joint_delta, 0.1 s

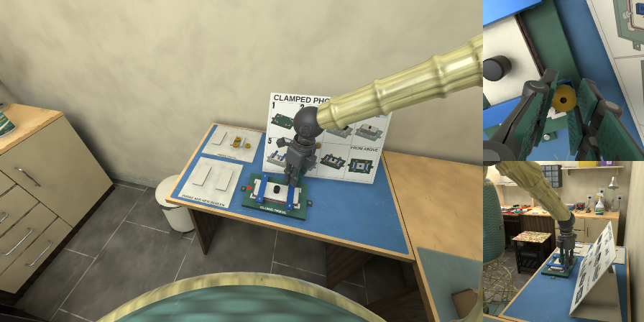R joints 133 37 34 125 -73 -51 27, 596 -186 64, 0 0 -100, 62 -79 0, 22. Torso joints 553. Base. Head 0 46. Camera 131 -1 623, 70 0 -72, 0 -100 0

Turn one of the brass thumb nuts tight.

R522472469500525529752491 T499 B500500500
